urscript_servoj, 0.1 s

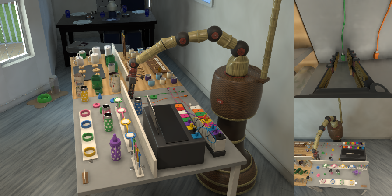R joints 44 59 30 34 4 48 -19, 639 -567 24, 14 -7 -99, 46 89 0, 28. Torso joints 291. Base. Camera 1840 1162 1102, -55 -69 -47, -78 63 -1
servoj([0.7665, 1.0352, 0.5310, 0.5884, 0.0640, 0.8299, -0.3296])
rq_move(200)
set_torso([0.291])
set_base([0.000, 0.000, 0.0000])

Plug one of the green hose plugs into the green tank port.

servoj([0.7669, 1.0214, 0.5444, 0.5985, 0.0642, 0.8095, -0.3312])
rq_move(254)
set_base([0.000, 0.000, -0.0002])
